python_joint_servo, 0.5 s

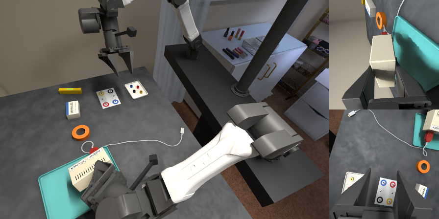R joints 8 35 71 70 58 82, 467 -116 187, -3 53 -85, 96 25 12, 53. L joints -2 51 89 -12 41 59, 607 169 86, 56 -73 -40, -23 33 -92, 40. Camera 569 392 601, -33 -56 -76, -92 37 13
right.servo_j([0.135, 0.616, 1.248, 1.226, 1.009, 1.433])
right.gripper.move(0.053)
left.servo_j([-0.040, 0.884, 1.552, -0.216, 0.723, 1.037])
left.gripper.move(0.040)

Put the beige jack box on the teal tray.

left.servo_j([-0.055, 0.963, 1.415, -0.159, 0.708, 1.022])
left.gripper.move(0.035)
